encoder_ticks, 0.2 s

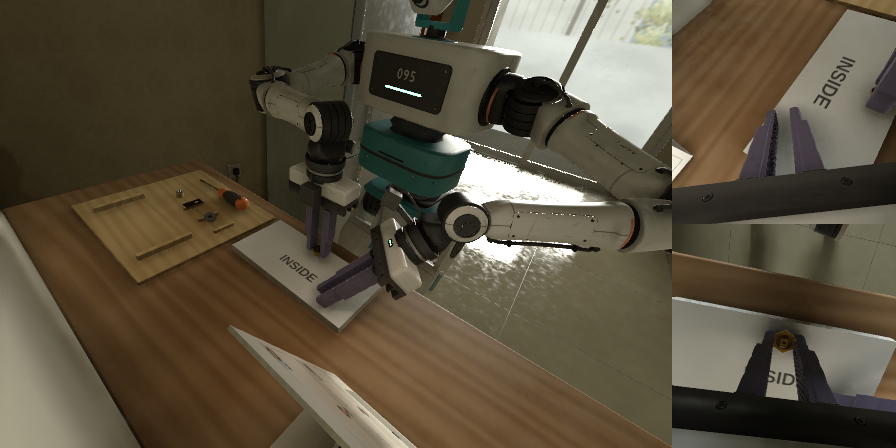R joints 79 -1 -82 78 -101 96 -112, 431 70 40, -3 -1 -100, -16 99 0, 25. L joints 61 67 -79 119 -117 38 14, 501 172 34, 51 -48 -71, -69 -72 0, 16. Torso joints 305. Base. Camera 773 419 438, -61 -55 -57, -72 68 11
2949,2036,1113,2931,903,3141,774,25,2747,2810,1150,3402,720,2483,2206,16,305,0,0,2048

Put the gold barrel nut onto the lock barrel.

2939,2040,1125,2940,888,3149,1112,22,2743,2804,1145,3397,714,2489,2209,16,305,0,0,2048
